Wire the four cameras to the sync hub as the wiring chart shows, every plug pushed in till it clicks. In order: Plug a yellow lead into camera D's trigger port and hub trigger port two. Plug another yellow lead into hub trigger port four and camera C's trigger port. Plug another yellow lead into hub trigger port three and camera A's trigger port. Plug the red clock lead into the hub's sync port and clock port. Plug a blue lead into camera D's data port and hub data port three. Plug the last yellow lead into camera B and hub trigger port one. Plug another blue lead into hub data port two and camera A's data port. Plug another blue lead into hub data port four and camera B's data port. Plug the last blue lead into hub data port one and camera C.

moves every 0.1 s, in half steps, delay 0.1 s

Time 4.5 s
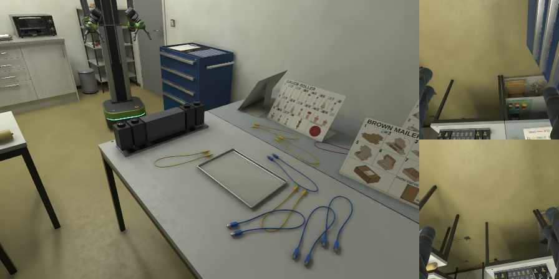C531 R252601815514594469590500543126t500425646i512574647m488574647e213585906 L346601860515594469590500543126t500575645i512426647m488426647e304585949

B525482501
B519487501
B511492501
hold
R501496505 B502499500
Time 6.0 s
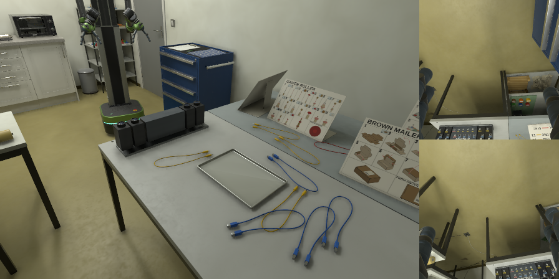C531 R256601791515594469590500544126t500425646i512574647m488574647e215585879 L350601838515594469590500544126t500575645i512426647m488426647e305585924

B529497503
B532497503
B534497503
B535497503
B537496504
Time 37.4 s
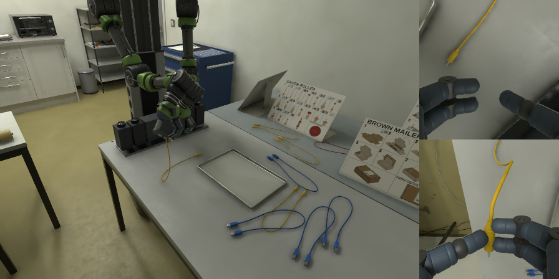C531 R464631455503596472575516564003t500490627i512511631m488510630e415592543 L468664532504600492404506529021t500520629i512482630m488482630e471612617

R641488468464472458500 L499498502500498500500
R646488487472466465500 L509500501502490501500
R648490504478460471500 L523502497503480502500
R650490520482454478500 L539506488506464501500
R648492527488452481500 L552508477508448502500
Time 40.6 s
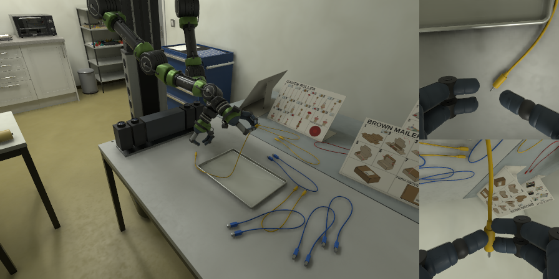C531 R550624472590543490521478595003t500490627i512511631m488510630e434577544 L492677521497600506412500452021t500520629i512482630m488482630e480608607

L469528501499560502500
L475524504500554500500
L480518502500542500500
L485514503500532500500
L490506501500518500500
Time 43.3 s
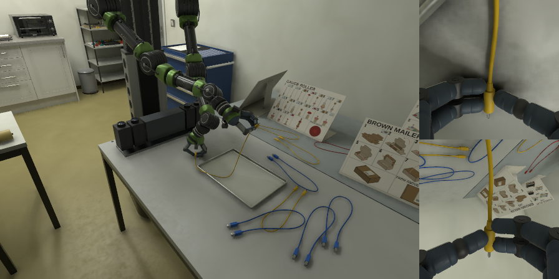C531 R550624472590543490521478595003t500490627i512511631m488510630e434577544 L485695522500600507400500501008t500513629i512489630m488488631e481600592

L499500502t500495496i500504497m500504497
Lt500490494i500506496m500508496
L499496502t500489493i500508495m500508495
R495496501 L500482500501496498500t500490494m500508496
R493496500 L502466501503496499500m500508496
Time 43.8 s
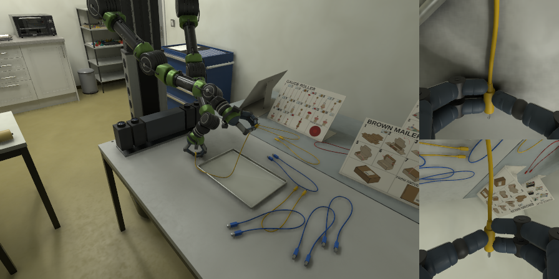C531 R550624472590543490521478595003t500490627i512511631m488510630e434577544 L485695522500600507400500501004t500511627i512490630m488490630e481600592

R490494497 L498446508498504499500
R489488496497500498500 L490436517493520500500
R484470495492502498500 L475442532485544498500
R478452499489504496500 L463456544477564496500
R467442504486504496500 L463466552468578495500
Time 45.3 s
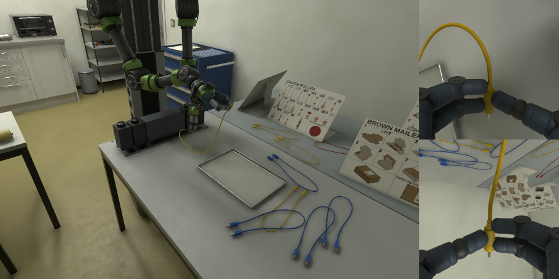C531 R520605478586544474527504596003t500490627i512511631m488510630e410603559 L477668544487585449479548585004t500511627i512490630m488490630e468616641

R400480530487506523500 L512452548489588464500
R398482529488506525500 L513450549496588463500
R395482530490506526500 L513448549501586462500
R392484530492504530500 L513446549507584460500
R391484529493504533500 L514444552513584457500
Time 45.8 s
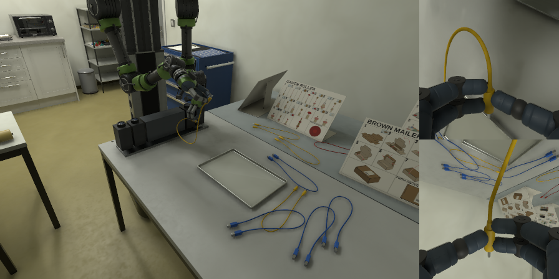C531 R500601484577554467529517594003t500490627i512511631m488510630e398610567 L480659553477585453541553574004t500511627i512490630m488490630e465616650

R388486530493504535500 L516442556519582455500
R385488531492504537500 L520440558523580456500
R384490530493504540500 L521440560528576456500
R385490528495504541500 L519440559531570458500
R393492526498504540500 L518442557532560461500
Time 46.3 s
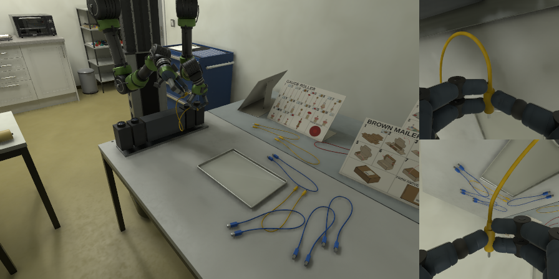C531 R473598491558571460525531592003t500490627i512511631m488510630e389613574 L484645567486597480593520531003t500511627i512490630m488490630e466615654

R403494525500502537500 L518446552532552465500
R419496520500502532500 L515454546528542472500
R434496515498502527500 L513464537525532477500
R457496510499502518500 L507478525515520486500
L502490513
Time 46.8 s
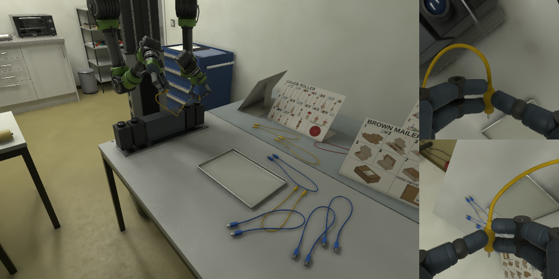C531 R452597496537583458517538591003t500491627i512511631m488510630e384615577 L489634578508600503600492494003t500510627i512490630m488490630e467615656

L500496504
hold
hold
hold
hold
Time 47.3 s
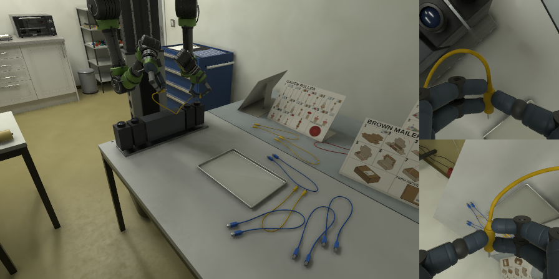C531 R449597496534584458516539591003t500491627i512511631m488510630e384615577 L490633580511599506599490490003t500510627i512490630m488490630e468615657

R501500503
hold
hold
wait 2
B498499500
B491496500
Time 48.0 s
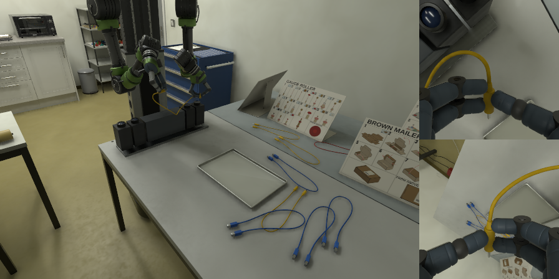C531 R449597496534584458516539591003t500491627i512511631m488510630e384615577 L489633580511599506599490490003t500510627i512490630m488490630e468615657

B481490500
B469484500
B458478500
B450475500
B446472500
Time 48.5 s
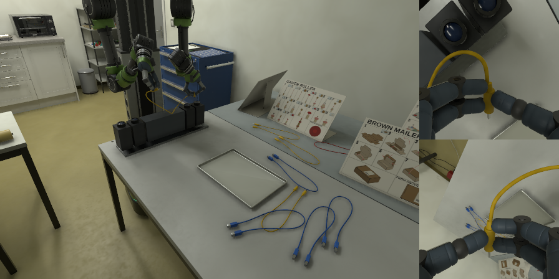C531 R439597504534584458516539591003t500491627i512511631m488510630e372615585 L479633587511599507599490490003t500510627i512490630m488490630e456615665

B443471500
B443471500
B446472500
B451475500
B459479500
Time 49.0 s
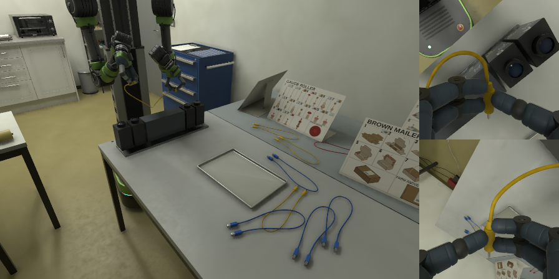C531 R410597522534584458516539591003t500491627i512511631m488510630e345615603 L450633605511599506599490490003t500510627i512490630m488490630e428615682

R503500499 B468484500
B479489500
B490495500
hold
hold
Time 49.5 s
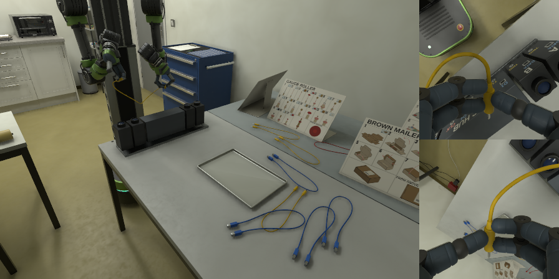C531 R395597532534584458517539591003t500491627i512511631m488510630e330615612 L435632615511599506599489490003t500510627i512490630m488490630e414615691

hold
hold
hold
hold
hold
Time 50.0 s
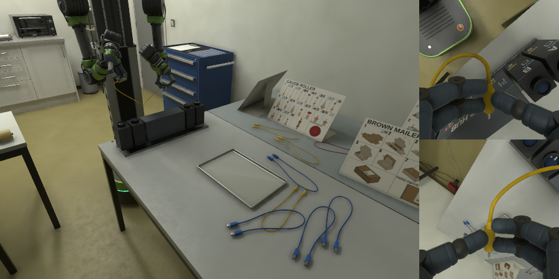C531 R396597531534584458516539591003t500491627i512511631m488510630e331615612 L436633614511599506599490490003t500510627i512490630m488490630e414615691

hold
R492516507504502500500 L500506500499498502500
R479534516511506502500 L496510502498496503500
R462556529518510501500 L491518504495494504500
R451572537522514501500 L488522505494492506500
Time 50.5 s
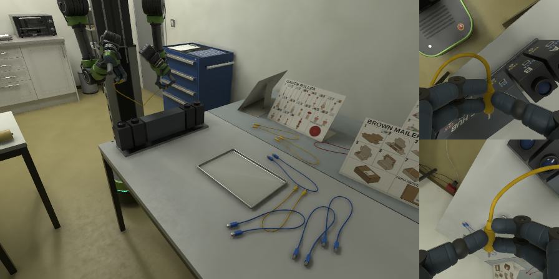C531 R395600532533585460517537591003t500491627i512511631m488510630e329615613 L436634614510599506599491491003t500510627i512490630m488490630e414615692

R440592544527518502500 L488528505493490508500
R433606549533522503500 L485534505494486510500
R429614556535526504500 L484536507493484512500
R427618559536528505500 L482538508493482512500
R427618562535528507500 L480538507493482512500
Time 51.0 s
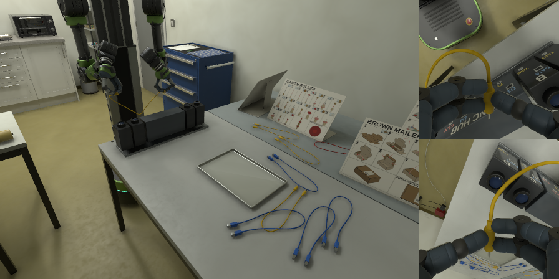C531 R382620541527593474530517594003t500491627i512511631m488510630e318616622 L433640615503600502600497500003t500510627i512490630m488490630e414614695

R427620562534530506500 L478540506493482512500
R432622562534532506500 L477542503493480512500
R437626561532534505500 L476544502495478513500
R446630554530536504500 L473548498494474515500
R458632545529534503500 L471550497494474515500
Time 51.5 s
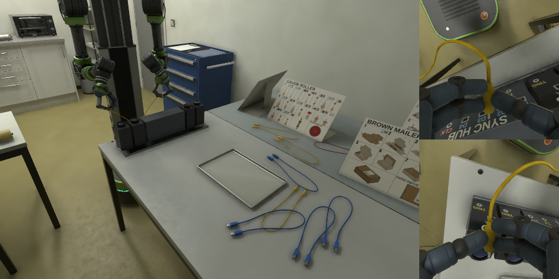C531 R367648555520598494552495585003t500491627i512511631m488510630e307615634 L428650616494600497599506515003t500510627i512490630m488490630e414614698

R473630531521530503500 L474546497495474513500
R488622514517522503500 L476542498496478511500
R502604497511514502500 L480534498497482510500
R513586482 L485526498498484508500
R518562476 L489518498499488506500
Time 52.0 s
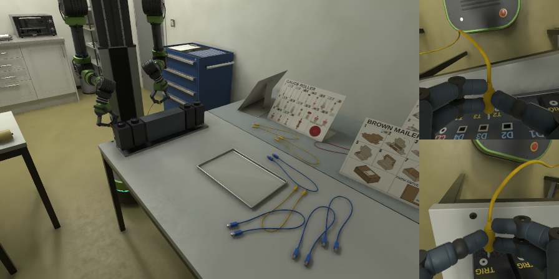C531 R361676561519598506568483571003t500491627i512511631m488510630e306614635 L423660615486599491593517532003t500510627i512490630m488490630e414613699

R517544478 L493512500500492504500
R512524486 L495506501
hold
hold
hold
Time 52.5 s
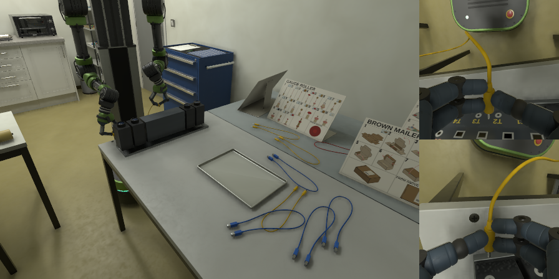C531 R364686557519598507569482570003t500491627i512511631m488510630e311615631 L421662614483598490591519537003t500510627i512490630m488490630e414613699

hold
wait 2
R506498494
R511498488497500501500
R518498480
R519500479
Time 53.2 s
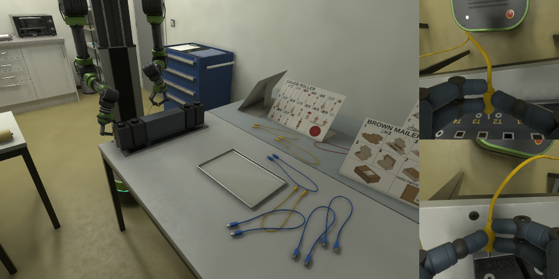C531 R365685556519598506569483570003t500491627i512511631m488510630e311615630 L421662614483598490591519537003t500510627i512490630m488490630e414613699

R516500484
hold
hold
hold
R503498495
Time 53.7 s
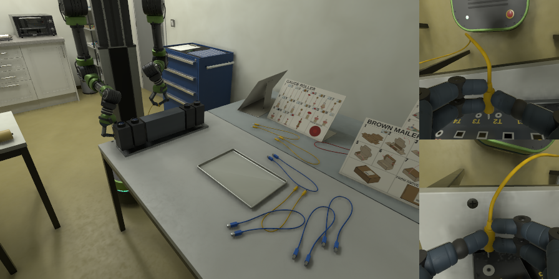C531 R368686553518598506569483571003t500491627i512511631m488510630e314616627 L421662614483598490591519537003t500510627i512490630m488490630e414613699

R509496489
R513496485
R513496485
R512498486
R509498489
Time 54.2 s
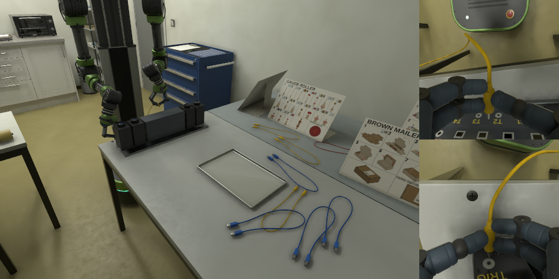C531 R370685551518598506569483571003t500491627i512511631m488510630e316616625 L421662614483598490591519537003t500510627i512490630m488490630e414613699

R507498492
R506498494
R506498494
R505498496
hold
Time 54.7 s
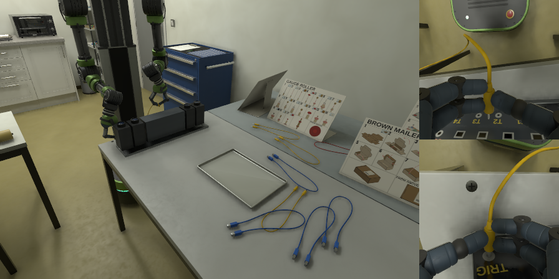C531 R372685549518598506569483571003t500491627i512511631m488510630e318616622 L421662614483598490591519537003t500510627i512490630m488490630e414613699

R501498498
hold
hold
R504498498
R506498494
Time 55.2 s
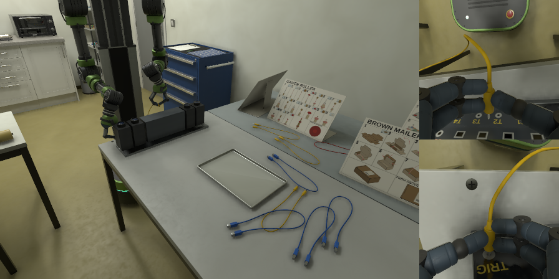C531 R372685548518598506569483571003t500491627i512511631m488510630e318616622 L421662614483598490591519537003t500510627i512490630m488490630e414613699

R508498491
R509498489
R509498489
R510498490
R509498489
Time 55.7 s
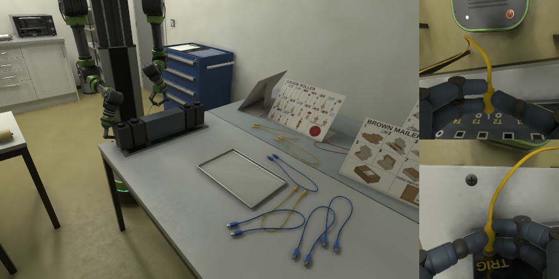C531 R373685547518598506569483571003t500491627i512511631m488510630e319616621 L421662614483598490591519537003t500510627i512490630m488490630e414613699

hold
hold
R506498494
hold
hold
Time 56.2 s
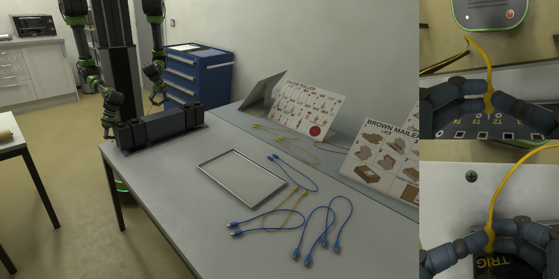C531 R374685546518598506569483571003t500491627i512511631m488510630e320616620 L421662614483598490591519537003t500510627i512490630m488490630e414613699

R501498498500500500500i500490495 L498508496498496499500
R500498500t500506497i500493496m500494496 L499518490498490499500
Rt500499500i500500498m500500498 L503538474497482498500t500492496i500507496
R499496502t500492502i500505500m500506500 L509554457496476495500t500495498i500505497m500506497
R494482506t500491502i500506500m500507500 L515568446494474494500t500497499i500503498m500504498
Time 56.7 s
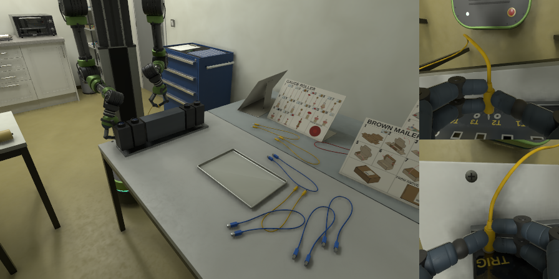C531 R374685546518598506569483571004t500490627i512511631m488511630e320616620 L421665613484598488589519542003t500510627i512490630m488490630e414614698

R489466512t500491503i500506501 L518574445494476494500t500499500i500502499m500502499
R478446526t500496501i500503500 L520570454496484495500
R466430538500502500500 L519560463t500499500
R451424534501516503500t500501500 L518548473
R438426520501534503500 L513536482
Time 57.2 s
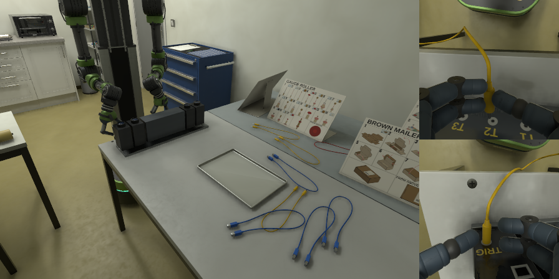C531 R371677550518598505569483570019t500481630i512517631m488517630e316616624 L425681601490598484582518554005t500512628i512490630m488490630e413615687

R438438499500550504500 L508522491t500498500i500502500m500502500
R445452487500556504500 Lt500498499m500502499
R462468483500548504500 Lt500497501i500503501m500503501
R478482490 Lt500497502i500503501m500503501
Li500503501m500503501
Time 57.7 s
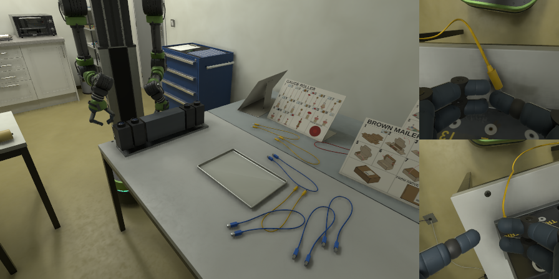C531 R359664550517599499588485544019t500482630i512517630m488518630e314616627 L427686599490598483582518554000t500509627i512493630m488493629e413616684

R497498501 Lt500499500i500501500m500501500
Lt500495496i500505497m500505497
R499498502500500500500 Lt500490493i500508496m500508496
Lt500489493i500509495m500509495
Lt500495497i500504498m500504498
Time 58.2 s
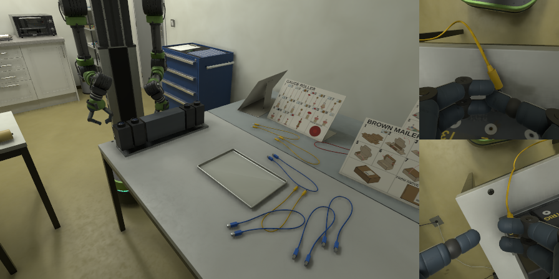C531 R358663549516599499590486540019t500482630i512517630m488518630e315616627 L427686599490598483582518554000t500505627i512497629m488497629e413616684

Lt500500501i500501500m500501500
Lt500502502i500499501m500499501
hold
hold
hold
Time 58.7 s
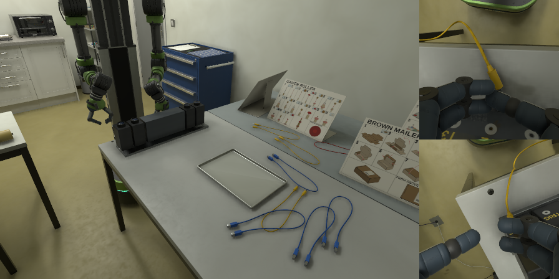C531 R358663549516599499590486540019t500482630i512517630m488518630e315616627 L427686599490598483582518554000t500505629i512497630m488497630e413616684

Lt500499500m500501500
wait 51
R499494502e500494500 L499492502e500494500
R499478502e500478500 L499478502e500480500
R499460502e500462500 L499460502e500462500
R499444502e500452500 L499446502e500452500
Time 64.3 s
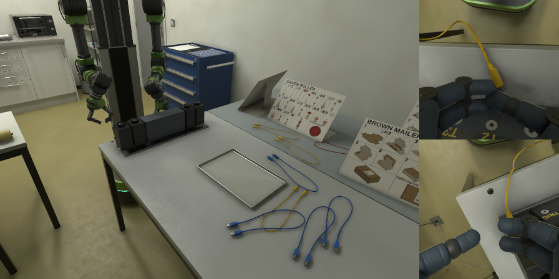C531 R358661549516599499590486540019t500482630i512517630m488518630e315615627 L427683599490598483582518554000t500505629i512496630m488496631e413615684

R499438502e501450498 L499438502e500448500
R499440502e501450498 L499440502e500450500
R502452501e500450500 L500452500e501450498
R502470501e499458502 L500470500e499458497
hold
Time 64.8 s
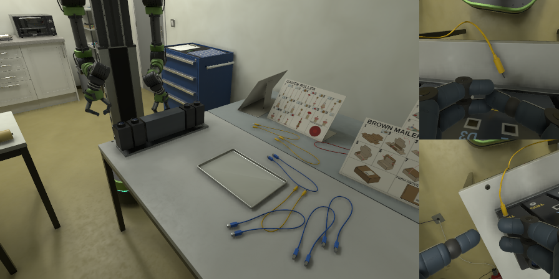C531 R358649549516599499590486540019t500482630i512517630m488518630e315604627 L427672599490598483582517554000t500505629i512496630m488496631e413604684

hold
hold
hold
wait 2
L496506507502490497500
L492516509505480496500t500504500i500497500m500497500
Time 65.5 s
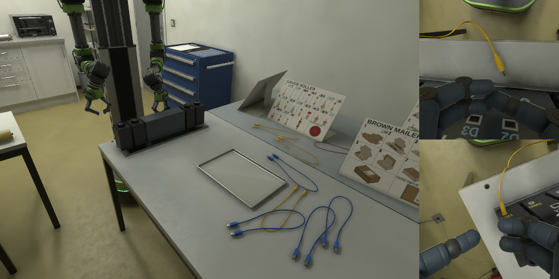C531 R358648549516599499590486540019t500482630i512517630m488518630e315601627 L427671599490598483582517554000t500505629i512496630m488496631e413601684

L491532508509462492500t500510500i500490500m500490500
L493544505513450489500t500513501i500489500m500486500
L496550502514444487500t500512500i500488500m500487500
L498548503512446491500t500507500m500492500
L498542503508454493500t500503500
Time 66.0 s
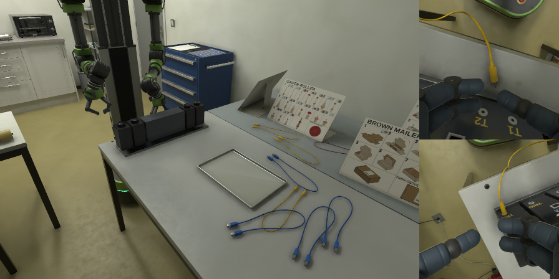C531 R358648549516599499590486540019t500482630i512517630m488518630e315601627 L426679600502599490561507579017t500518629i512485630m488483630e414601677

R498498503 L497532505505464496500
L497518505
L500508504
L501502503500498500500
hold
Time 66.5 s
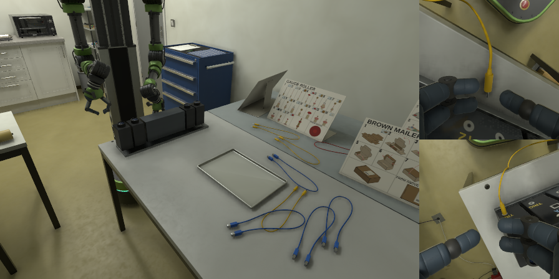C531 R358648550516599499590486540019t500482630i512517630m488518630e315601627 L425685600506600494545503589021t500520629i512482630m488481630e414601670

hold
L497508501502500501500
L495520501503500499500
L497536498504498500500
L502546497
L505544496
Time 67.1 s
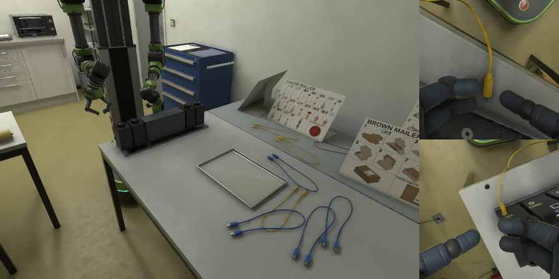C531 R358648550516599499590486540019t500482630i512517630m488518630e315601627 L425688600506600495544502590021t500520629i512482630m488481630e414601668

L504534498
L503518499500502500500
hold
hold
L499500502
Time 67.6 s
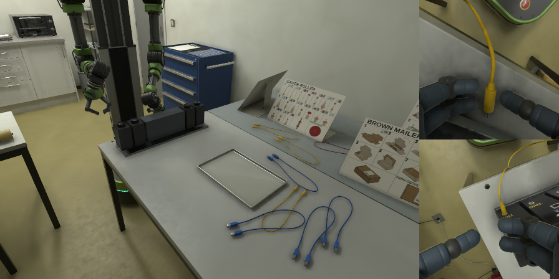C531 R358648549516599499590486540019t500482630i512517630m488518630e315601627 L426695599506600496544501590021t500520629i512482630m488481630e414600663

hold
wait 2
Lt500495500i500505500m500505500
L499500502501498498500
Lm500505500
Lt500496500i500505500m500505500
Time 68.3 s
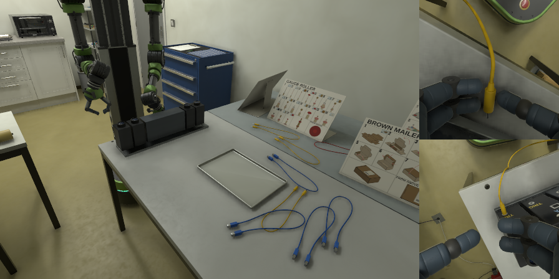C531 R358648550516599499590486540019t500482630i512517630m488518630e315601627 L426695600506600497544500590013t500516629i512485630m488485630e414600663

Lt500496500i500505500m500505500
Lt500496500i500505500m500505500
Lt500501500i500505500m500501500
Lt500498499i500501499m500502499
Lt500493496i500504497m500505497
